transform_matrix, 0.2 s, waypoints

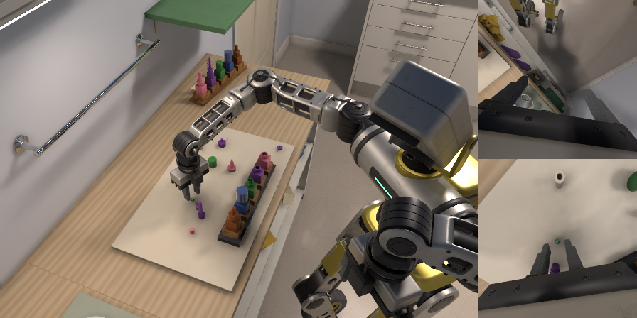R 469 -386 850, 0 0 -100, -92 -40 0, 29. L 329 234 1204, 0 0 -100, 0 100 0, 110. Base. Camera 640 445 1837, -26 -66 -70, -94 35 1
right matrix: 0.397 -0.918 -0.001 0.469 -0.918 -0.397 0.000 -0.386 0.000 0.001 -1.000 0.850; gripper: 0.029
left matrix: -1.000 0.000 0.000 0.329 0.000 1.000 -0.001 0.234 0.000 -0.001 -1.000 1.204; gripper: 0.110
base: 0.000 0.000 0.000

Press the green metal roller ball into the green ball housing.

right matrix: 0.396 -0.918 -0.001 0.469 -0.918 -0.396 0.000 -0.386 0.000 0.001 -1.000 0.838
